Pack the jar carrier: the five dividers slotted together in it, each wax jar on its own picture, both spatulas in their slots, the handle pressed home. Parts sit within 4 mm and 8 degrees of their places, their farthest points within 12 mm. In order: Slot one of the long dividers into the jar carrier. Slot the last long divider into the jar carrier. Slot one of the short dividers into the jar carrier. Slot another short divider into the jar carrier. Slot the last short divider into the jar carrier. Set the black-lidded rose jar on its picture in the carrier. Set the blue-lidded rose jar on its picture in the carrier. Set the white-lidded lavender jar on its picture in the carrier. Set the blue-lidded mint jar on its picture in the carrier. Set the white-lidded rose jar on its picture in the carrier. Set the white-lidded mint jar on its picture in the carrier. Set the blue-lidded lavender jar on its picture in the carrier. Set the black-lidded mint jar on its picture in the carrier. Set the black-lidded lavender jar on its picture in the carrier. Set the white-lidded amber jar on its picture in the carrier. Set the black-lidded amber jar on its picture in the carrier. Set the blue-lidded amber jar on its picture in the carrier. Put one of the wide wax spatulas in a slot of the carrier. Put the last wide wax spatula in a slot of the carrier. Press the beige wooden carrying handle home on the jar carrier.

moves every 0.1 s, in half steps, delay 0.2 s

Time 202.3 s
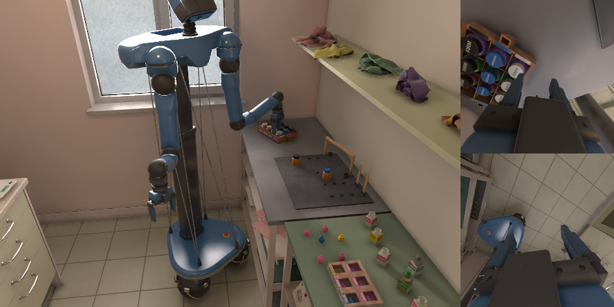C531 R418744537500600493429495429094e418714615 L571748747501600501441502419054e504714709

L533500403
L533502403
L534502401
L534500401497500500500
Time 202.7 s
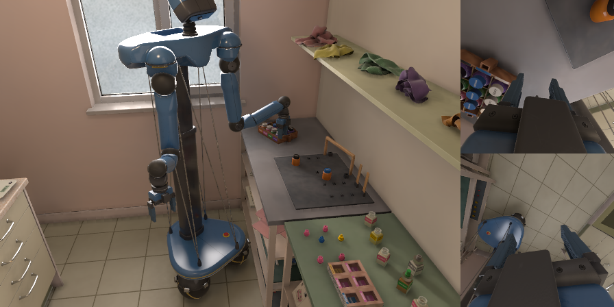C531 R418744536500600493429495429094e418714615 L578748725502600501441502419054e503714705

L533500403
L531500404499500502500
L529502410
L526504423499500502500
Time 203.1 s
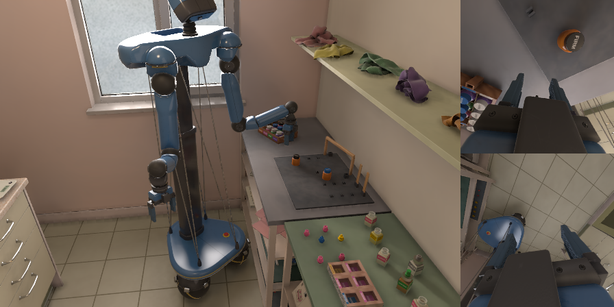C531 R418744536500600493429495429094e418714615 L585749704501600501441501419054e508713703

L522508438
L517510454
L511512470
L505512484
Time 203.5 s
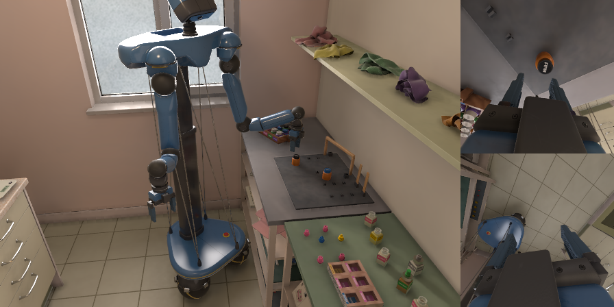C531 R418744536500600493429495429094e418714615 L590750686500600501441500419054e514712699

L502506494
hold
hold
L500500500
